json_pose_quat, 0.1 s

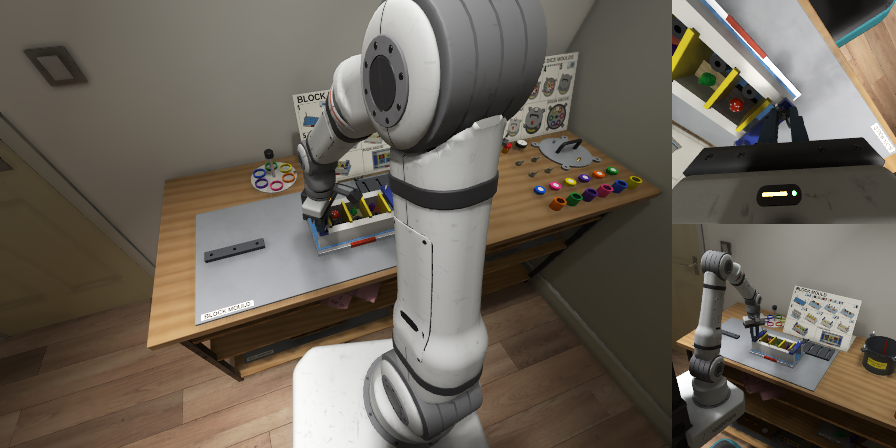R 456 132 118, 0 0 -100, -89 45 0, 16. Base. Camera -1 142 678, 63 -6 -77, -10 -99 0
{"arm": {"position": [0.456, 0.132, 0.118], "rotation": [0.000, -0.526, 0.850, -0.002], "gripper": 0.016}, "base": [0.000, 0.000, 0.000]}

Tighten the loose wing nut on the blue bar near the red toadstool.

{"arm": {"rotation": [0.000, -0.529, 0.849, -0.002], "gripper": 0.026}}
